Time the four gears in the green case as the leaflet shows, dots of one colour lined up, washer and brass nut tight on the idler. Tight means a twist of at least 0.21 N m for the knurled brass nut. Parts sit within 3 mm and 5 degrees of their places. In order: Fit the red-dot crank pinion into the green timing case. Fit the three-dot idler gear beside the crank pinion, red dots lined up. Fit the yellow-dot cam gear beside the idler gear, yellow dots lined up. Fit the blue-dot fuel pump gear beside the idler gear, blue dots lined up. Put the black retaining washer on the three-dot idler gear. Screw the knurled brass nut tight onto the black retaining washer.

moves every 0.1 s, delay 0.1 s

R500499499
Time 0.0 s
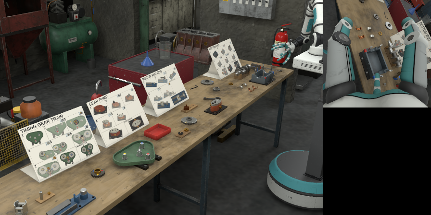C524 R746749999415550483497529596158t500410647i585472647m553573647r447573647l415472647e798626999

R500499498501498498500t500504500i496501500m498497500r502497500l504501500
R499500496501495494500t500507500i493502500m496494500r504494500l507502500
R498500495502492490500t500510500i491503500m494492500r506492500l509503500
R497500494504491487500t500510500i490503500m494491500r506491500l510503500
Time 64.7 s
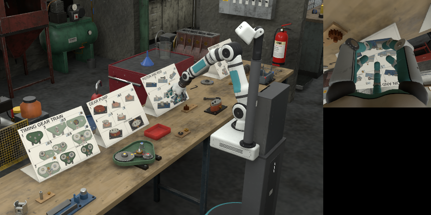C524 R523779912461582543425445538050t500467647i532490646m519527646r481527647l468490647e602669821

B511429500
B511427500
B511426500
B511425500
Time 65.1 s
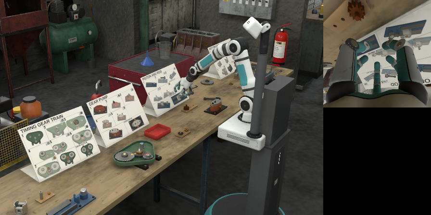C524 R538779940461582543425445538050t500467647i532490646m519527646r481527647l468490647e617669848

B511425500
B511425500
B511425499
B511426499
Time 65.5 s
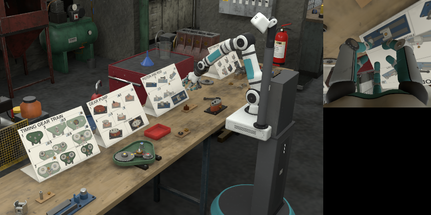C524 R554779969461582542425445538050t500467647i532490646m519527646r481527647l468490647e633669877

B511427500
B511428500
B511429500
B511430500
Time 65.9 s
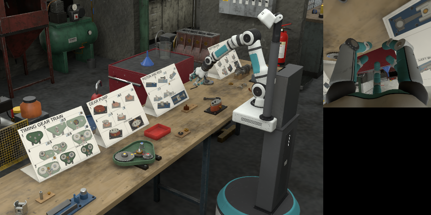C524 R569779997461582543426445538050t500467647i532490646m519527646r481527647l468490647e648669905

B510432500
B509435500
B509438500
B509441500
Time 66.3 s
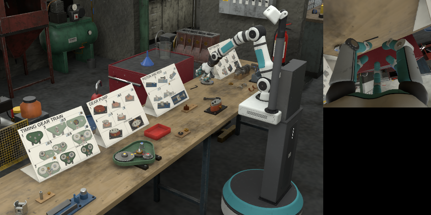C524 R583779999461582542426445538050t500467647i532490646m519527646r481527647l468490647e663669931

B509444500
B508447500
B507450500
B507454500
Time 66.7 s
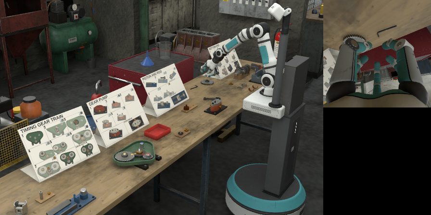C524 R595779999461582542426445538050t500467647i532490646m519527646r481527647l468490647e675669953

B506458500
B506462499
B505467499
B504471500
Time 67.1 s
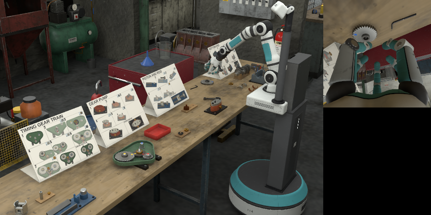C524 R604779999461582543426445538050t500467647i532490646m519527646r481527647l468490647e684669969

B503476500
B503480500
B503485500
B502490500
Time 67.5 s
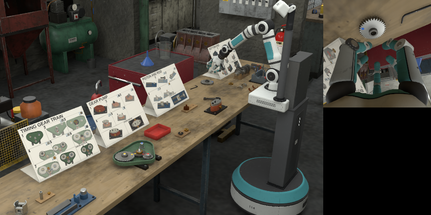C524 R608779999461582543426445538050t500467647i532490646m519527646r481527647l468490647e689669979

B501495500
hold
hold
hold
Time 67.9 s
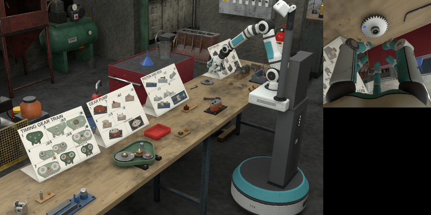C524 R610779999461582543426445538050t500467647i532490646m519527646r481527647l468490647e691669981

hold
hold
R498506503498500498500t500497500i503499501m502503501r498503500l497499500
R494512506495500495500t500494500i506498501m504505501r496505500l494498500
R492515509492500492500i506498500
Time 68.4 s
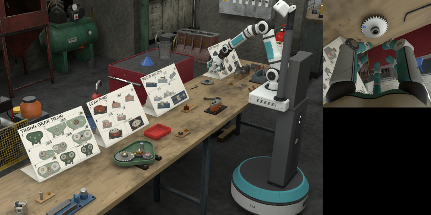C524 R609780999462583542425446538051t500466647i532490646m519527646r480527647l468490647e689670982

R493513509489500490500
R493513508488500489500
R493513508488500489500
R493514508487499489500
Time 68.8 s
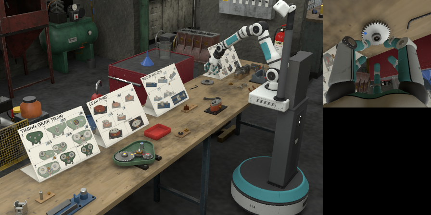C524 R606787999475592529419464545062t500461647i537488647m523532647r477532647l462488647e681676991

R493514508487499489500
R493514507488500489500
R494514506489500490500
R495516506491500492500
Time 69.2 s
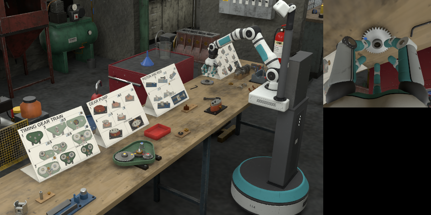C524 R603793999491599510414487550063t500461647i538488646m523532647r477532647l462488647e671687999

R496518506494500494500
R498516503497500497500
R499512501
hold
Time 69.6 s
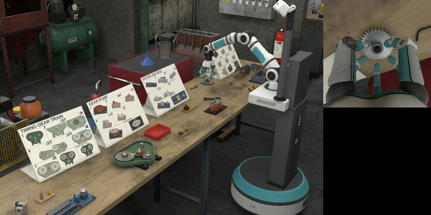C524 R601801999500600500414500550063t500461647i538488646m523532647r477532647l462488647e665697999

R501501499
hold
R501499500500500500500
hold
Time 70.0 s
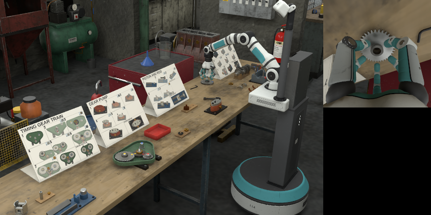C524 R601802999500600500414500550063t500461647i538488646m523532647r477532647l462488647e664698999

R501500500t500503500i499501500m499498500r501498500l503501500
R501506500t500506500i495502500m496495500r503496500l506502500
R501513500t500509500i492503500m494492500r505493500l509503500
R501513500t500511500i490503500m493491500r507491500l511503500
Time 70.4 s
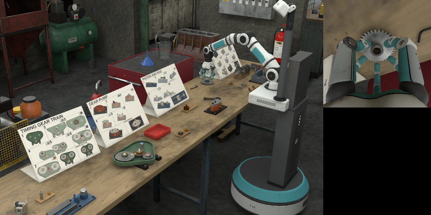C524 R601803999500600500414500550059t500463647i537488646m522530647r478531647l464489647e664698999

R501508500t500511500i489503500m493490500r507490500l511503500
R501504499t500511500i488503500m493490500r507490500l512504500
Rt500501500i489504500m496494500r507491500l506502500
R501500500t500500499i500500499m499499499r504495500l502501499
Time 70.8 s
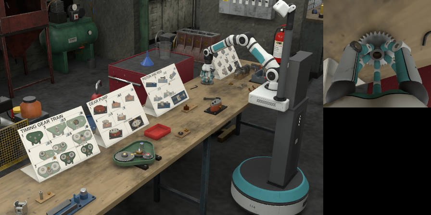C524 R601808999500600500414500550035t500474648i525492647m515521648r485521647l476492647e663700999

Rt500512494i487504493m491487492r508489493l515505492
Rt500523489i475508484m484477483r515480484l527509483
R501498499t500529483i465512476m478470475r520473475l535511475
R501488499m478470475r520473476
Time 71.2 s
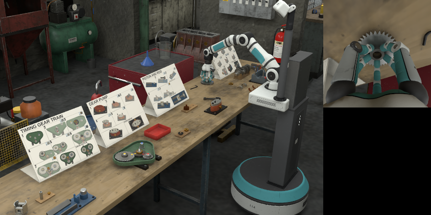C524 R601808999500600500414500550031t500475647i524492647m514519647r487518647l478493647e663700999

R500475499501501501500t500527484l534509476
R500460496505503505500
R500451491509506509500
R499454485510508511500
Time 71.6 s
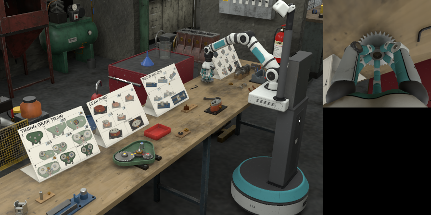C524 R601800999497600503415496552031t500476647i524493646m513519647r487518647l478493647e666695999

R497463480509508512500
R495473475508508513500
R494478472508509514500
R494483468507509514500
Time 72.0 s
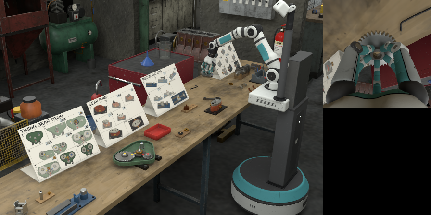C524 R598785999481597518424474560030t500476647i524493646m513519647r487518647l478493647e676680994

R494488466506508515500
R493493465504507516500
R493495464503508516500
R491496460499509514500
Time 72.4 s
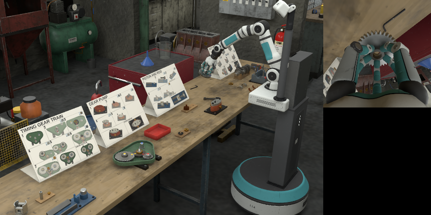C524 R594781999464588530440453565030t500476647i524493646m513519647r486518646l478493647e684671982

R489495454495509512500i466510476m480470475
R488495451491509510500
R488495450489509508500
R488496451488509507500
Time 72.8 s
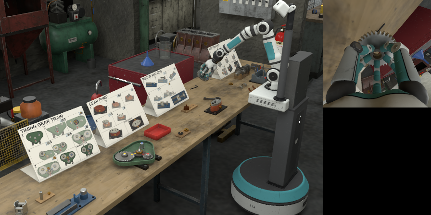C524 R589780999453582531459448575030t500476647i524492646m513519647r486517646l478493647e688668973

R487495451488509506500
R487496450487509506500
R487495450487509506500
R488495450487509505500
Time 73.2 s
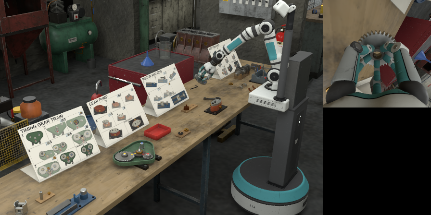C524 R582780999449583523474460588030t500476647i523492646m513519647r486518646l478493647e689667968

R488495452487509504500m481469475r522474476l534509476
R490496457489506504500
R491496463492504503500
R494496473495502502500
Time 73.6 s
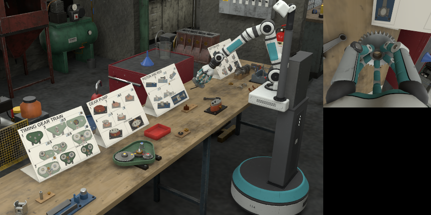C524 R576780995446583515488475596030t500476647i524492646m514519647r487518646l478493647e689666964

R496495482497500501500
R500496492
hold
hold
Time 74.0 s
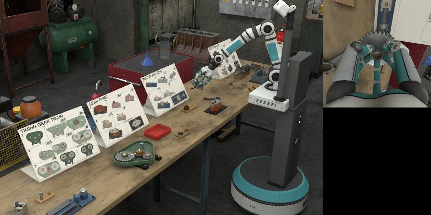C524 R574779987446583512490480597030t500476647i523492646m514519647r487518646l478493647e688666962

R502496500i466510476l534508477
R502496500500500501500 B500502500
B499505500
B497508500
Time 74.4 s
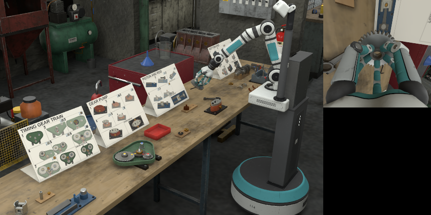C524 R574779986445583511490480597030t500476647i523492646m514519647r487518646l478493647e688666962

B496512500
B496515500
R502496499500500501500 B495518500
B494522500
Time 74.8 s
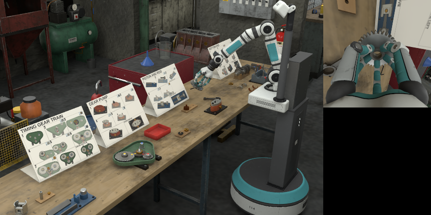C524 R572779982445583512490480597030t500476647i523492646m514519647r487518646l478493647e687666958

R502496500 B493525500
B492528500
B491531500
B490534500
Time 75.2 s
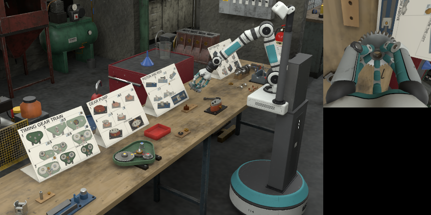C524 R568780972445583511490480597030t500476647i523492646m514519647r487518646l478493647e683666948

Rm480470475l534507477 B489537500
B488540500
B488542500
B487544500
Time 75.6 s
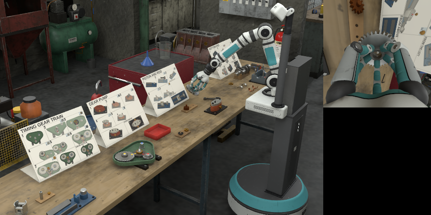C524 R562779956445583511490480597030t500476647i523492646m514519647r487518646l478493647e677666932

B487547499
B486549499
B485551500
B485553500
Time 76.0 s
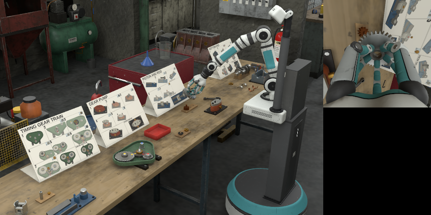C524 R554779937445583512490480597030t500476647i523492646m514519647r487518646l478493647e669666913

B485554500
B484555500
B483557500
B483558500
